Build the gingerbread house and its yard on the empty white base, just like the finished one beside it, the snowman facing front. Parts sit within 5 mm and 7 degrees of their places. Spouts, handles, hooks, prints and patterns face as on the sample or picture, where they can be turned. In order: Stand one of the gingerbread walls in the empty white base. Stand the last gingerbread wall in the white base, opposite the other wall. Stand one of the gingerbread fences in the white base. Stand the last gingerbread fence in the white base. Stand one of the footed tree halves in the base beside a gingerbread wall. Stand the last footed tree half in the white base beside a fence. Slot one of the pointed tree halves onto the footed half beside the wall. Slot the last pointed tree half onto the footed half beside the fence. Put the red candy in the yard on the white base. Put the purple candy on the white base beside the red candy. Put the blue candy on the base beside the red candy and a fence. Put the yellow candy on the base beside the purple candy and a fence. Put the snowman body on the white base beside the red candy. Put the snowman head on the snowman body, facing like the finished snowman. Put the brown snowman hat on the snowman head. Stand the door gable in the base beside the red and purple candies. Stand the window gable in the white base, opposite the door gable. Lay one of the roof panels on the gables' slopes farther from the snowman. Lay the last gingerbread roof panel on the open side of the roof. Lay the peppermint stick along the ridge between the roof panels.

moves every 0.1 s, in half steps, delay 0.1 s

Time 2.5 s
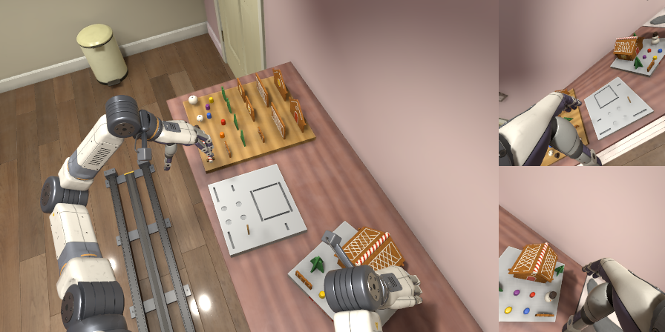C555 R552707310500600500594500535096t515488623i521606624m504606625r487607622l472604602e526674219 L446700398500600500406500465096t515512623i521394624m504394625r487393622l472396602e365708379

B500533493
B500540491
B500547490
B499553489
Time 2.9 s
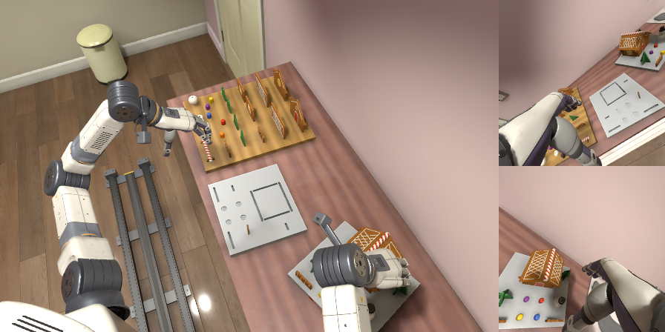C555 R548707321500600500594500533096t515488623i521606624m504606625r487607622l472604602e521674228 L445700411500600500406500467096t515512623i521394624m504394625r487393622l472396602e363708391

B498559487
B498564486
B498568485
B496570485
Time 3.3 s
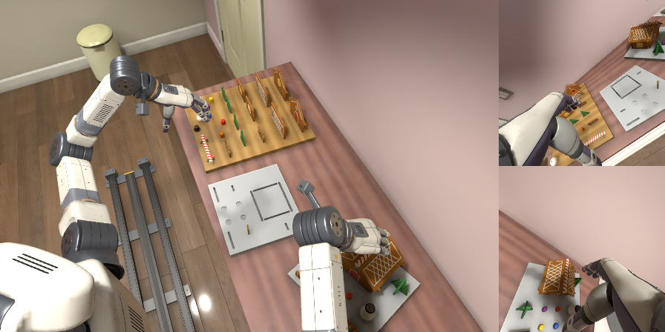C555 R542707339500600500595500530096t515488623i521606624m504606625r487607622l472604602e511674246 L441700433500600500404500470096t515512623i521394624m504394625r487393622l472396602e360708415

B495572485
B495575484
B494575484
B493573484
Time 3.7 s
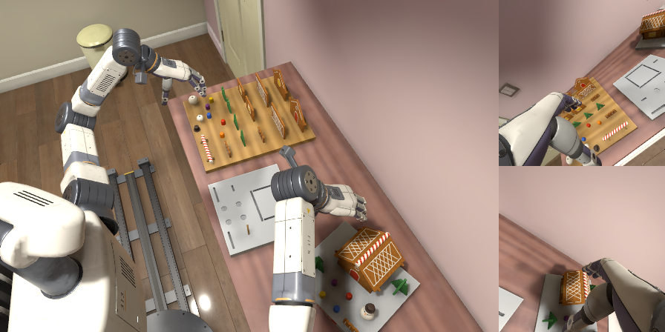C555 R533707360500600500597500525096t515488623i521606624m504606625r487607622l472604602e499674270 L437700459500600500403500475096t515512623i521394624m504394625r487393622l472396602e355708445

B492572484
B491569485
B491566486
B492562486
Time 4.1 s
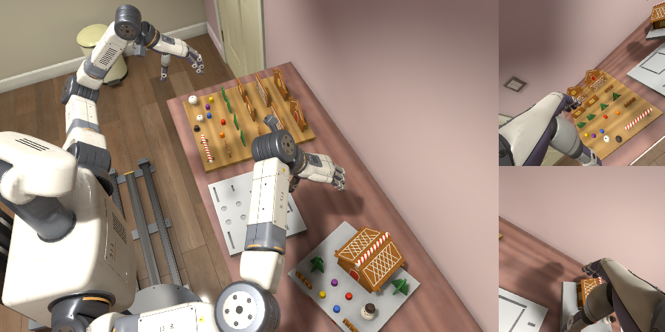C555 R525707382500600500598500521096t515488623i521606624m504606625r487607622l472604602e487674293 L433700485500600500402500479096t515512623i521394624m504394625r487393622l472396602e351708474

B492557487
B491551489
B492545490
B493538492
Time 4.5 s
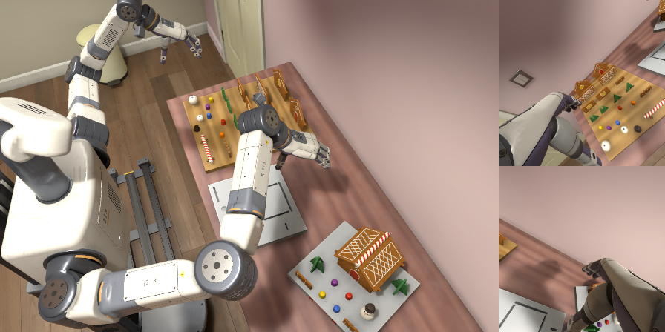C555 R518707399500600500598500518096t515488623i521606624m504606625r487607622l472604602e476674312 L430700505500600500402500483096t515512623i521394624m504394625r487393622l472396602e347708498

B494530493
B496522495
B498514497
B498507499
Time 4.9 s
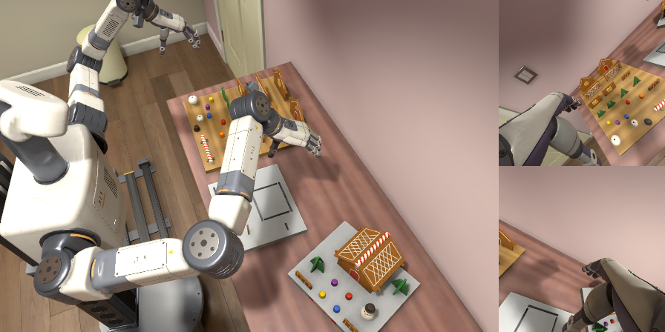C555 R515707407500600500599500516096t515488623i521606624m504606625r487607622l472604602e471674322 L429700515500600500401500484096t515512623i521394624m504394625r487393622l472396602e346708511

hold
hold
hold
hold
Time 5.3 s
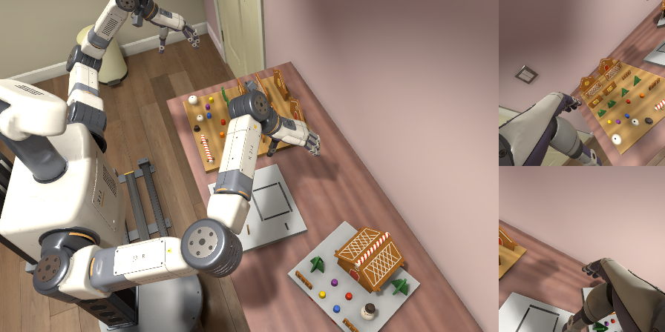C555 R514707407500600500599500516096t515488623i521606624m504606625r487607622l472604602e470674323 L428700515500600500401500485096t515512623i521394624m504394625r487393622l472396602e345708513

hold
hold
hold
hold
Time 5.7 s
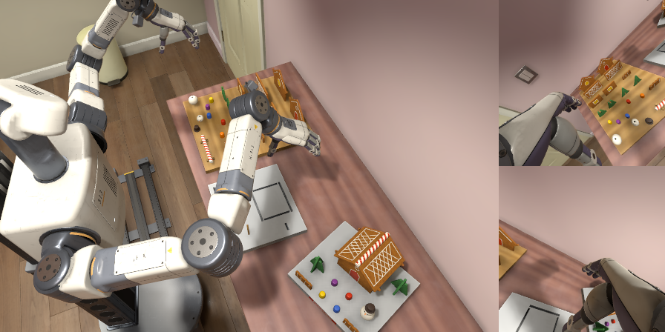C555 R514707408500600500599500516096t515488623i521606624m504606625r487607622l472604602e470674323 L428700515500600500401500485096t515512623i521394624m504394625r487393622l472396602e345708513

hold
R500498500 L500498500
R500492500e500492500 L500492500e500492500
R500482500e500482500 L500482500e500482500
R500470500e500470500 L500470500e500470500
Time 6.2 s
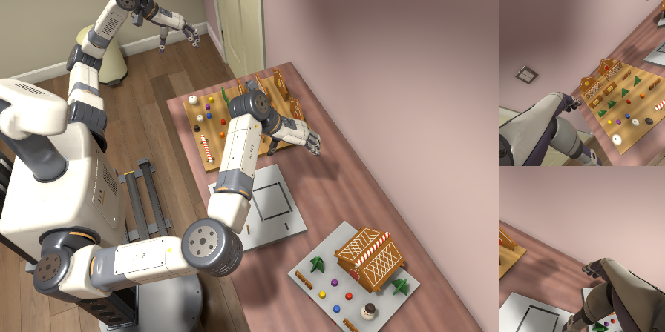C555 R514706408500600500599500516096t515488623i521606624m504606625r487607622l472604602e470673323 L428699515500600500401500485096t515512623i521394624m504394625r487393622l472396602e345707513

R500462500e500462500 L500462500e500462500
R500452500e500454500 L500452500e502454500
R500444500e498448502 L500444500e504448501
R500444500e498450502 L500446500e504450501
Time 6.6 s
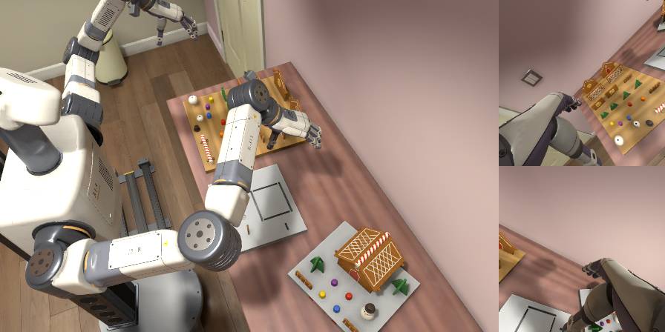C555 R514698408500600500599500516096t515488623i521606624m504606625r487607622l472604602e470666323 L428690515500600500401500485096t515512623i521394624m504394625r487393622l472396602e345700513

R500450500e500454500 L500452500e502454502
R500454500e500454500 L500454500e500454500
R500454500e500454500 L500452500e500452500
R500456500e500456500 L500456500e500456500
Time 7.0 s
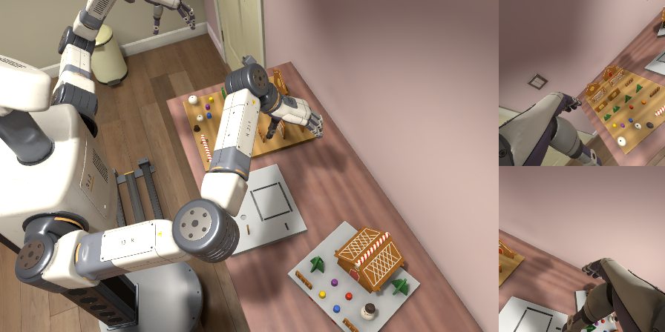C555 R514687408500600500599500516096t515488623i521606624m504606625r487607622l472604602e470656324 L428680515500600500401500484096t515512623i521394624m504394625r487393622l472396602e346690513

R500458500e500458500 L500458500e500458500
R500460500e500458500 L500460500e498460498
R500458500e500456500 L500456500e500456500
R500458500e500456500 L500458500e500456500
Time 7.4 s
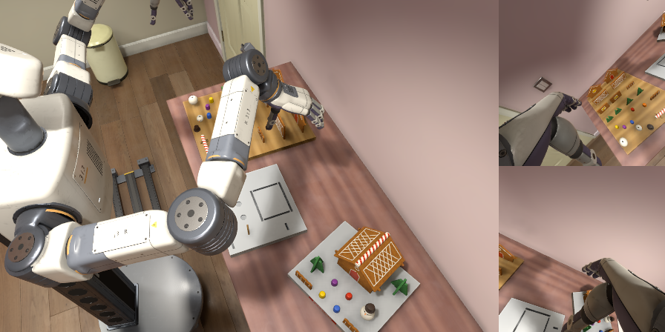C555 R514679408500600500599500516096t515488623i521606624m504606625r487607622l472604602e469647324 L428672515500600500401500485096t515512623i521394624m504394625r487393622l472396602e346681513

R500458500e500458500 L500460500e500458500
R500456500e500458500 L500456500e500458500
R500458500e500458500 L500458500e500458500
R500462500e500460500 L500460500e498460500
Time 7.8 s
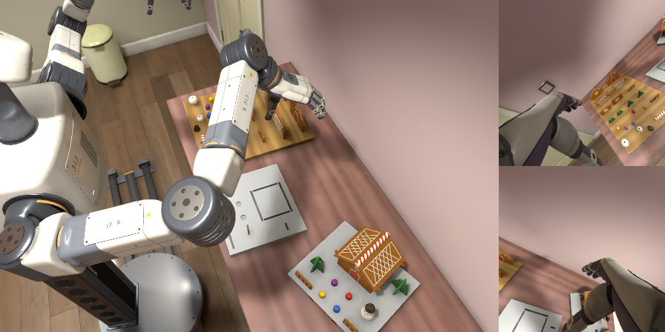C555 R514670408500600500599500516096t515488623i521606624m504606625r487607622l472604602e469639324 L428663515500600500401500485096t515512623i521394624m504394625r487393622l472396602e346673513

R500462500e500462500 L500464500e498462498
R500460500e500460500 L500462500e500460500
R500458500e500458500 L500458500e500458500
R500458500e500458500 L500458498e500458500
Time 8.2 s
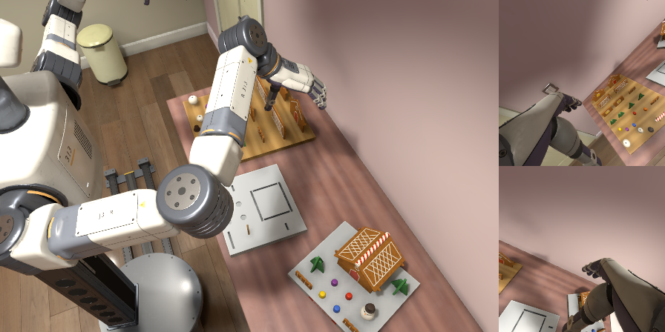C555 R514662408500600500599500516096t515488623i521606624m504606625r487607622l472604602e469631324 L428655515500600500401500485096t515512623i521394624m504394625r487393622l472396602e346665513

R500458500e500458500 L500458498e500458500
R500458500e500458500 L500458500e500458500
R500460500e500460500 L500460502e500460500
R500462500e502462500 L500462500e500460500
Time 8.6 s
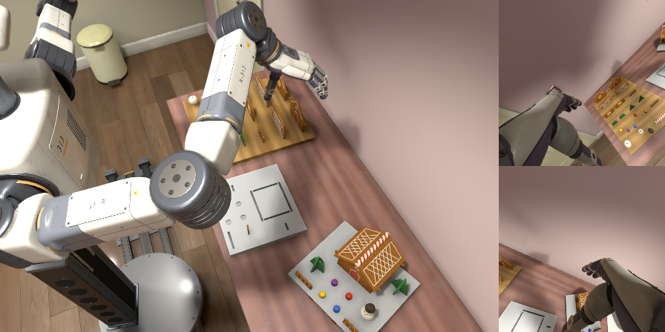C555 R514654408500600500599500516096t515488623i521606624m504606625r487607622l472604602e469622324 L428646515500600500401500485096t515512623i521394624m504394625r487393622l472396602e346656513

R500470500e502462498 L500470500e493464497
R500480500e502472498 L500478500e493472497
R500490500
hold
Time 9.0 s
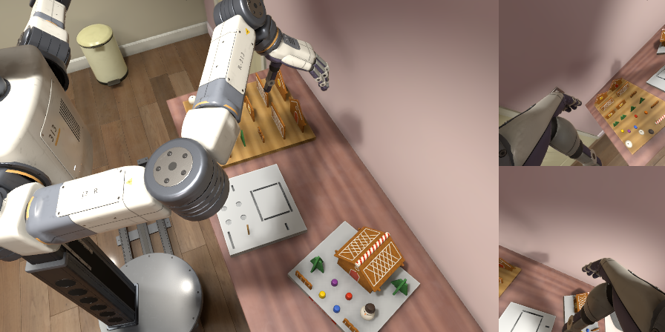C555 R514648407500600500599500516096t515488623i521606624m504606625r487607622l472604602e470615323 L428641515500600500401500485096t515512623i521394624m504394625r487393622l472396602e345649513

hold
hold
hold
hold
hold
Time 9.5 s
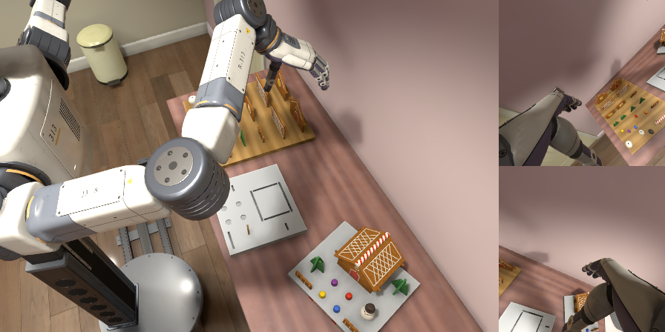C555 R514648408500600500599500516096t515488623i521606624m504606625r487607622l472604602e470615323 L428641515500600500401500485096t515512623i521394624m504394625r487393622l472396602e345649513

L500498500i501500500r500505501
Lm501500500r500528499l501515506
Li502500500m502500500r501560478l505546502
Lr502559452l507563478
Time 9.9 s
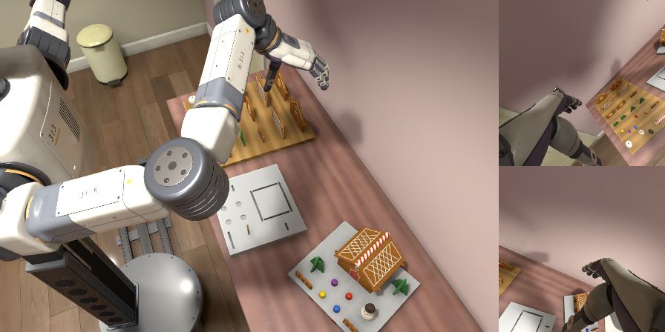C555 R514648408500600500599500516096t515488623i521606624m504606625r487607622l472604602e470615323 L428641515500600500401500485096t515512623i522395624m504394625r487402623l472399604e345649513

Lr504534447l506547454
Lr502508466l504519457
Ll500500479
Ll500498495
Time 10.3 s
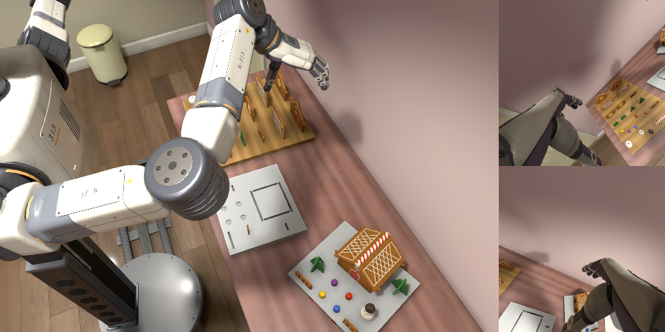C555 R514648408500600500599500516096t515488623i521606624m504606625r487607622l472604602e470615323 L428641515500600500401500485096t515512623i523394624m506394625r490460569l479462567e345649513

L506496501t500491501i501512501m500509500l500500497
L523488503t500488501i501515501m500512500
L546480506t500487501i500513500m500512500
L574482510t500488500i500511500m500512500
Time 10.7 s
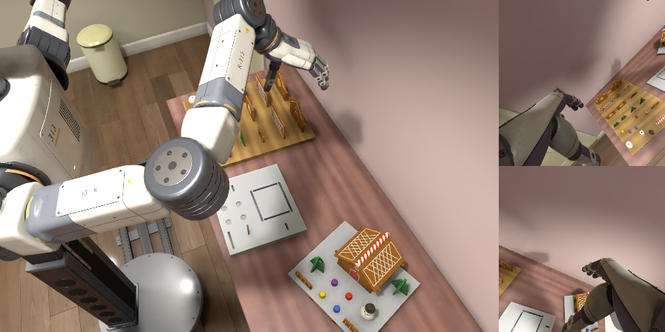C555 R514648408500600500599500516096t515488623i521606624m504606625r487607622l472604602e470615323 L430640516500600500401500484086t515505624i524405626m506401625r490460566l478461560e346647514

L595488512500498500500t500487500i500512500m500512500
L608496515500496500500t500488500i500512500m500512500
L597500513t500488500i500512500m500512500
L555502508t500489500i500512500m500512500
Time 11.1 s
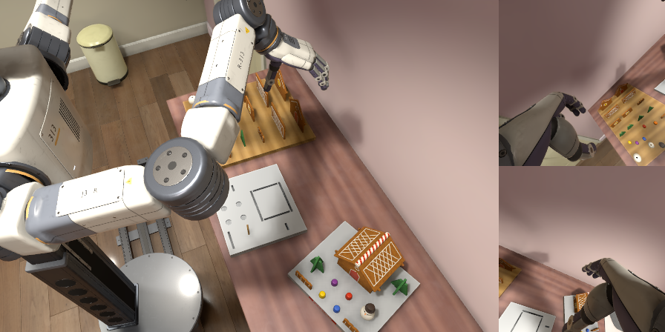C555 R514648408500600500599500516096t515488623i521606624m504606625r487607622l472604602e470615323 L447637518499600499401499483057t515490624i524420625m506416625r490460566l478461559e357637517

L517500502502498498500t500490500i500512500m500512500
Lt500491500i500505500m500511500
Lt500492500i500504500m501505500
L498500498500500500500t500497500m501504500
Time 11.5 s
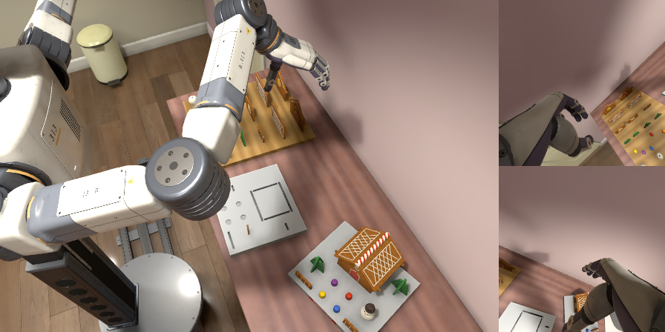C555 R514648408500600500599500516096t515488623i521606624m504606625r487607622l472604602e470615323 L454637519500600500402500482030t515477624i524433625m506431625r490460566l478461559e362634517

Li500501500m500501500
Lt500498500m500501500
Lt500498500
hold
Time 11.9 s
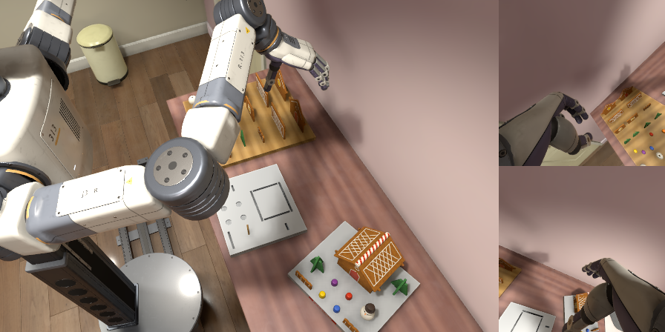C555 R514648408500600500599500516096t515488623i521606624m504606625r487607622l472604602e470615323 L454637519500600500402500482025t515474625i524434626m506434625r490460566l478461559e362634517

hold
hold
hold
hold
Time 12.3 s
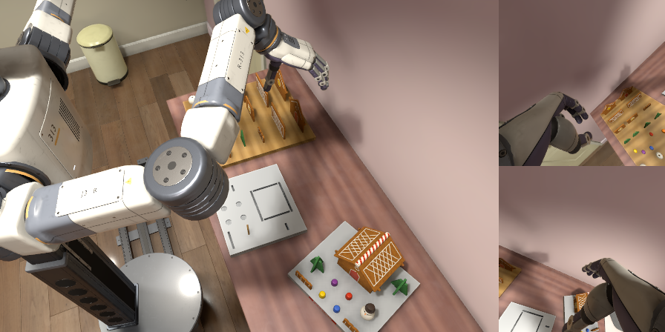C555 R514648408500600500599500516096t515488623i521606624m504606625r487607622l472604602e470615323 L454637519500600500402500482023t515472625i524434626m507434625r490460566l478461559e362634517

hold
hold
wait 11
L500500502
L499504504
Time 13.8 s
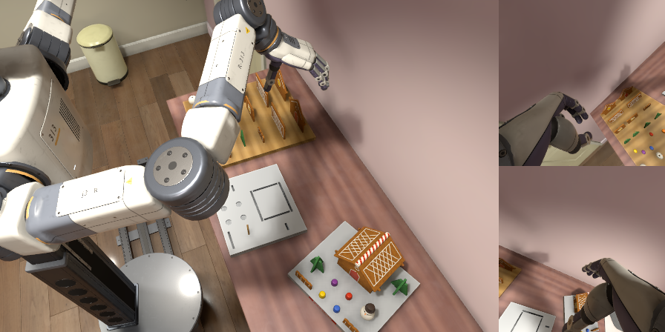C555 R514648408500600500599500516096t515488623i521606624m504606625r487607622l472604602e470615323 L454637519500600500402500482023t515472625i524434626m507434625r490460566l478461559e362634517

L500510510500498500500
L501518516500494500500
L501524524500492500500
L500532529500490500500
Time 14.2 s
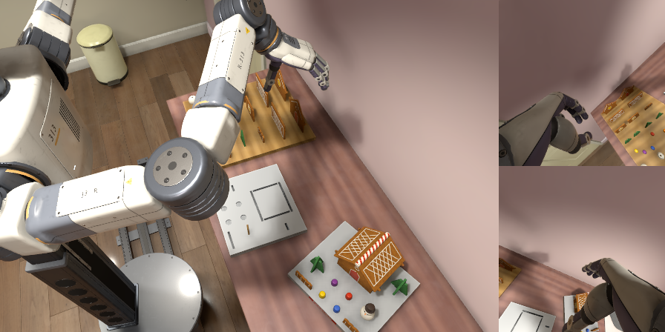C555 R514648408500600500599500516096t515488623i521606624m504606625r487607622l472604602e470615323 L454639521500600500402500481023t515472625i524434626m507434625r490460566l478461559e361634517

L501542534500490498500
L502552536498488498500
Re502500500 L501560541498486500500e487528499
L503568540500486500500e491532498
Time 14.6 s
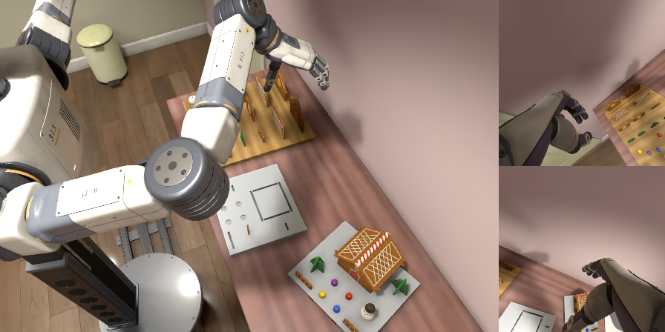C555 R514648408500600500599500516096t515488623i521606624m504606625r487607622l472604602e470615323 L455647527501600499404500474023t515472625i524434626m507434625r490460566l478461559e358637517

L507578541500488498500e495538497
L509594539498488500500e491542496
L509590531498490500500e499540496
R500500500 L511598522498492500500e499546494
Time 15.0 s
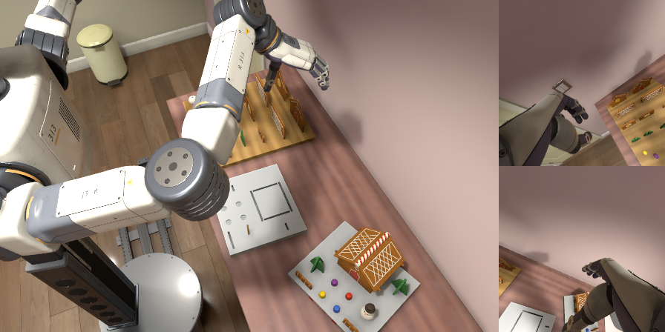C555 R514648408500600500599500516096t515488623i521606624m504606625r487607622l472604602e470615323 L455662535501600498406500465023t515472625i524434626m507434625r490460566l478461559e357644516

L515598513500496500500e505544495
L519602504500498502500e509546494
L525600494e513546493
L530598485e517546492
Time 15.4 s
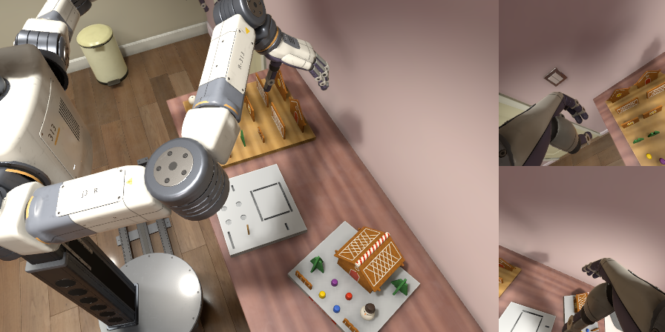C555 R514648408500600500599500516096t515488623i521606624m504606625r487607622l472604602e470615323 L458681538500600497408499462023t515472625i524434626m507434625r490460566l478461559e357652515

L532592479500504500500e519542492
L533588472500506500500e521540491
L534580468502508500500e521534491
L533572464502508500500e523528493
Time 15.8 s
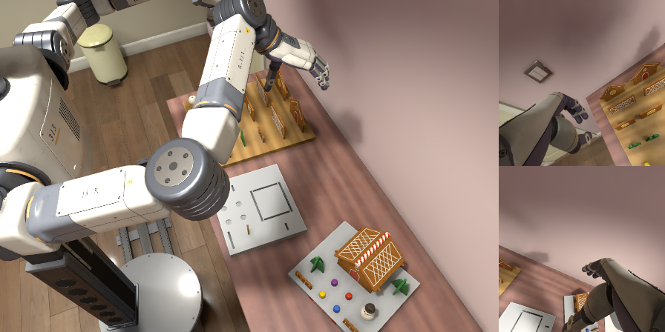C555 R514648408500600500599500516096t515488623i521606624m504606625r487607622l472604602e470615323 L465700534499600497407498464023t515472625i524434626m507434625r490460566l478461559e361661514

L533562462502508500500e523526493
L531552464502508500500e523524493
L528544467502508500500e521520493
L523534472502508498500e515514495
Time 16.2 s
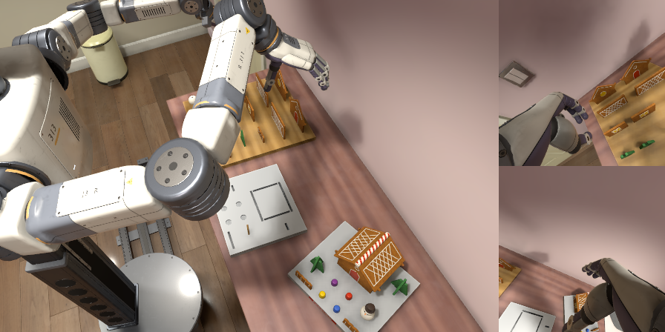C555 R514648408500600500599500516096t515488623i521606624m504606625r487607622l472604602e470615323 L471713527499600499405499469023t515472625i524434626m507434625r490460566l478461559e366666512

L515526476502506498500e511512495
L511518483502504500500e508506498
L506510490
hold
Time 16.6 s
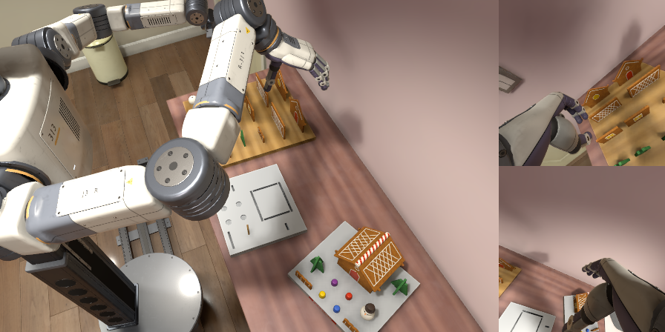C555 R514648408500600500599500516096t515488623i521606624m504606625r487607622l472604602e470615323 L475719522500600500404500473023t515472625i524434626m507434625r490460566l478461559e369669511

hold
hold
R491500477t500508501i500493501m500492500r500492500l500494503 L500520500
R483500452502498498500t500512501i500488501m500488500r500488500l500491505 L500544500
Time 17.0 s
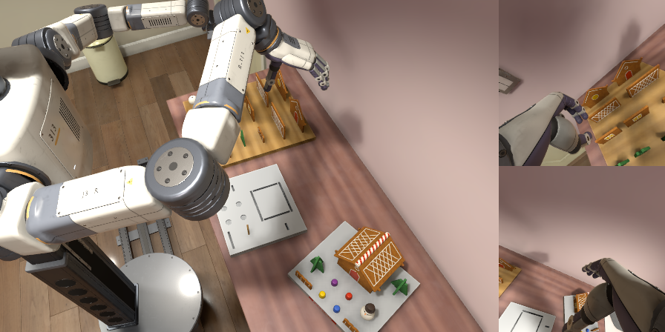C555 R514648407500600500599500516096t515488623i521605624m504606625r487606622l472604602e470615323 L475719522500600500404500473023t515472625i524434626m507434625r490460566l478461559e369669511

R475500424503492493500t500513501i500486501m500488500r500488500e494500409 L500572498500502498500
R469500405502486489500t500512500i500489500m500488500r500488500l501494503 L500584498
R463500389504480483500t500512500i500489500m500488500r500488500l501492503 L500586498
R460500386505478478500t500512500i500489500m500488500r500488500l500490502 L500576498
